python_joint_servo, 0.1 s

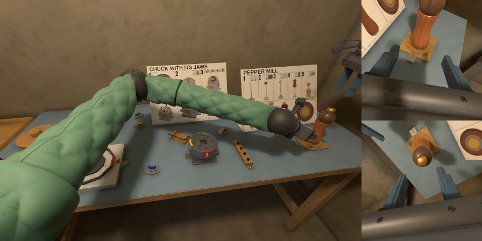R joints 94 61 -74 96 -86 109 127, 777 -459 1111, -1 0 -100, 100 -2 -1, 51. L joints 91 9 -98 105 -149 44 -109, 709 -362 962, 51 -72 -47, -82 -57 0, 75. Torso joints 582. Base. Head 12 36. Camera 149 12 1357, 79 17 -59, 21 -98 -1
right.servo_j([1.645, 1.066, -1.297, 1.671, -1.502, 1.903, 2.209])
right.gripper.move(0.051)
left.servo_j([1.588, 0.152, -1.710, 1.832, -2.601, 0.766, -1.904])
left.gripper.move(0.075)
torso.move(0.582)
base.move(0.000, 0.000, 0.000)
head.move(0.207, 0.623)

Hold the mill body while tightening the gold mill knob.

finish()
